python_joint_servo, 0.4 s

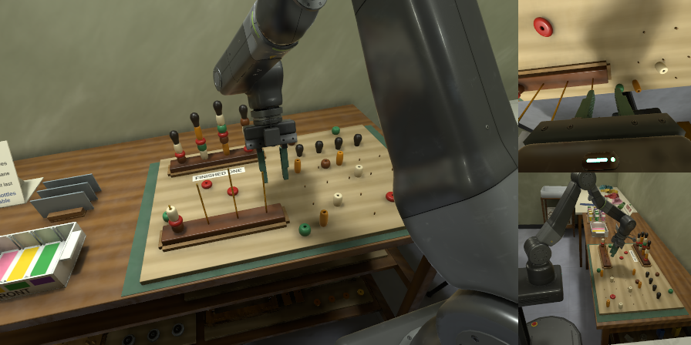R joints -17 45 80 9 75 20, 501 106 128, -37 5 -93, -12 -99 0, 37. Torso joints 472. Base. Camera 16 243 533, 77 -16 -61, -27 -96 -9
arm.servo_j([-0.302, 0.780, 1.401, 0.159, 1.314, 0.350])
arm.gripper.move(0.037)
torso.move(0.472)
base.move(0.000, 0.000, 0.000)

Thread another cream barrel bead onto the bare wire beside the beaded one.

arm.servo_j([-0.126, 0.808, 1.457, 0.107, 1.343, 0.179])
